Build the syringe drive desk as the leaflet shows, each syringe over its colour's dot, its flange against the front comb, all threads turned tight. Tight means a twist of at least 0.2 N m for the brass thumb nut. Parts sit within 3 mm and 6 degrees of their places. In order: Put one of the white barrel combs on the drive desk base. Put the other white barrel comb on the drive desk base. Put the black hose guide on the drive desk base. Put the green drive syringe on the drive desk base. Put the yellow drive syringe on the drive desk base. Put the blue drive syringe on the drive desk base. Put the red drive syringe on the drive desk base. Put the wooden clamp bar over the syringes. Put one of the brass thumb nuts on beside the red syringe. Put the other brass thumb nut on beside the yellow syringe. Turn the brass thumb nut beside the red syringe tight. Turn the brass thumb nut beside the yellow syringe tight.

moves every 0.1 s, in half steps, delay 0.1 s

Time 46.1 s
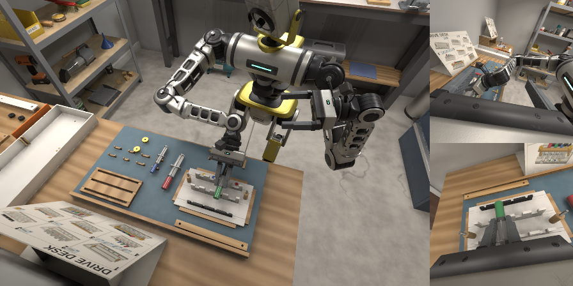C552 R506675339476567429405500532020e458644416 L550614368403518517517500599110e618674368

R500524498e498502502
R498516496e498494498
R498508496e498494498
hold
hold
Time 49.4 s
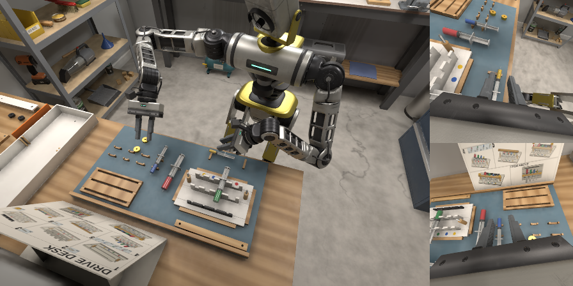C552 R439654375487567427402500517030e432621486 L507673383428566523531500595028e602682375

hold
hold
L496516500
L490534501
L490550501502502498500
L492552501
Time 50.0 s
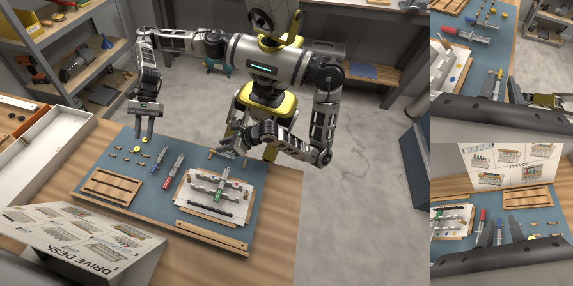C552 R439654375487567427402500518030e432621486 L506677383428566523531500595028e604683377

L494546500
L498534500
hold
L502506500
hold
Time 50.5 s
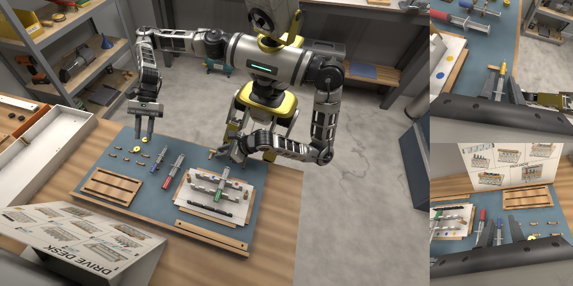C552 R439654375487567427402500518030e432621486 L505686383429566524532499595028e607684380

L500500500500500500472
hold
hold
hold
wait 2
L500478500
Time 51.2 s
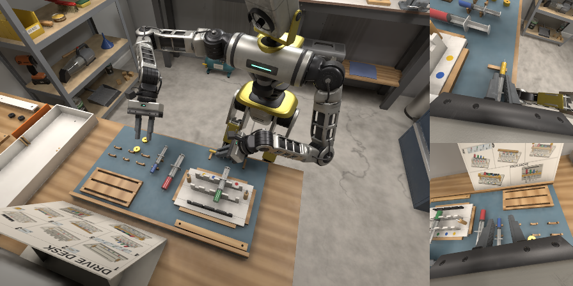C552 R439654375487567427402500518030e432621486 L505686383429566524532499595012e607684380

L498454498500498500500
L493442488500486500500e467496488
L486442477500472500500e458498495
L478458465502456498500e454500501
L473474454502444496500e451502509
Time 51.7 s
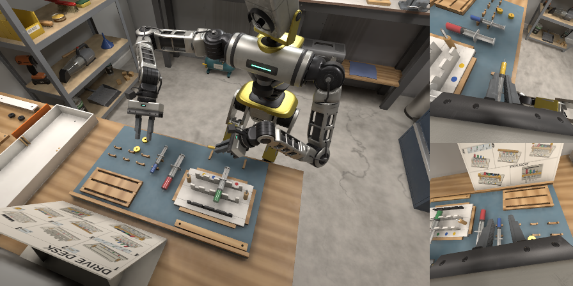C552 R439654375487567427402500518030e432621486 L503674379426566513517499598012e598683378

L470484446502434496500
L470488442500428496500e446490496
L472492448500432496500e462458440
L477492453502438496500e474418390
L479494451504438496500e464394384
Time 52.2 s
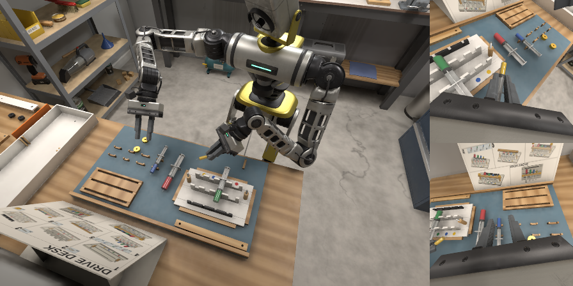C552 R439654375487567427402500518030e432620486 L495670365434569470458499591012e586674367

L478494445504430498500e440392414
L478492441502424498500e421408453
L478490445502426496500e415426486
L483496457502436496500e428442501
L490510475502458498500e456466505
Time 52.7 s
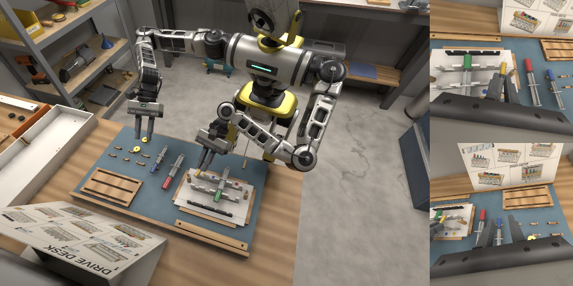C552 R439654375487567427402500518030e432621486 L489668351468571438411500546012e567651355

L495516486500480500500e482488503
Le496498502
L500502500500498500500
L500502502
hold
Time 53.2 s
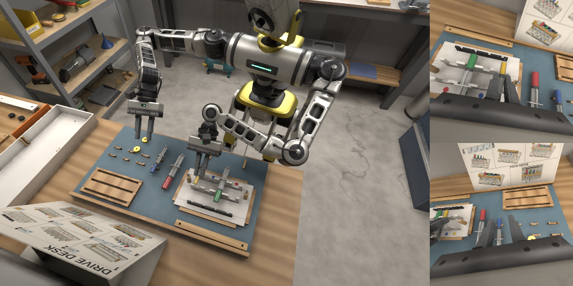C552 R439654375487567427402500518030e432620486 L488670348478572434405500532012e564650356

hold
hold
hold
L500514498e505494492
L500526498502502500500e509488487
L502530498e509492489
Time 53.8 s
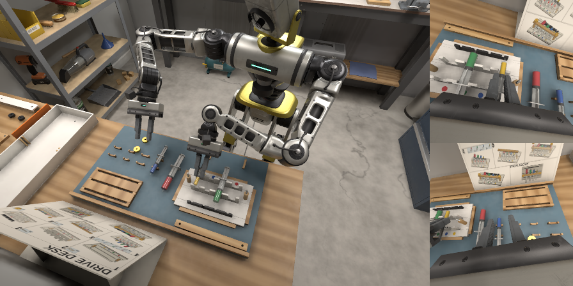C552 R439654375487567427402500518030e432621486 L488674348478572434405500532012e565649355

L500526500e506496494
L500522498e504496496
L498516494e502492496
Le502494496
L500504498
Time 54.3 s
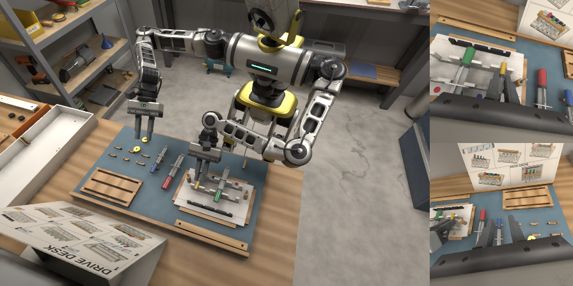C552 R439654375487567427402500518030e432621486 L488679347477572435405500533012e566647354

hold
hold
L500500500500500500510
hold
hold
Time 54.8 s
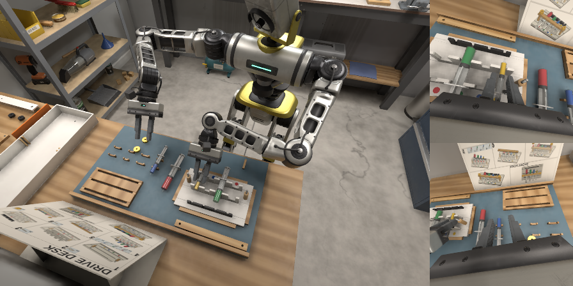C552 R439654375487567427402500518030e432621486 L488679347477572435405500533022e566647353

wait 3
R508518497502504500500 L500478500e497478492
R516540495502508500500 L506458498500504500500e504456478
R526560492504512498500 L535452480498516502500e549450455
R532570492504516498500 L565460461498530502500e600462443
R529560490504514500500 L585466448500540502500
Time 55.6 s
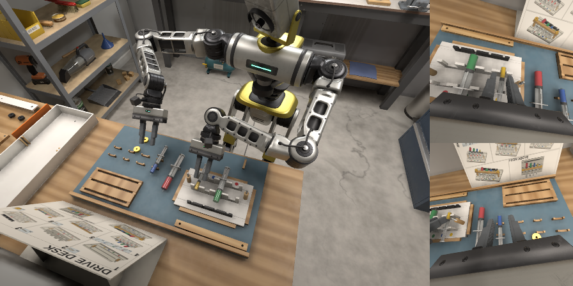C552 R443664374482569429403500524030e431624480 L493671344471571436409499540022e576638345

R520542495502510500500 L590472446500546502500
R508520497 L594474445498546502500
R504508500 L597474447498546502500
L597474447498546502500
L595476447498546502500
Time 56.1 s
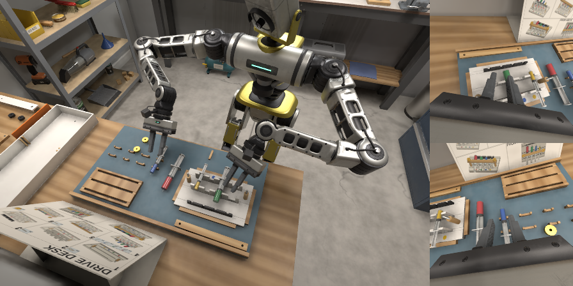C552 R447672373478569431405500530030e431627477 L518663330446570453433499575022e623631343

L593476449498546502500
L589474452498544502500
L587476454498540502500
L583478456498538502500
L568482465498534502500
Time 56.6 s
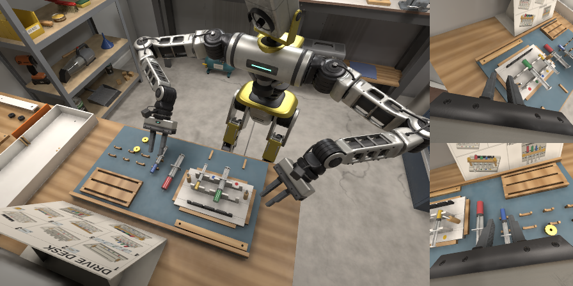C552 R447672373478569431405500530030e431627477 L543657317431568477467499595022e649623357

L547488477498526502500
L523494488498514502500
L508498495
L502500500
hold
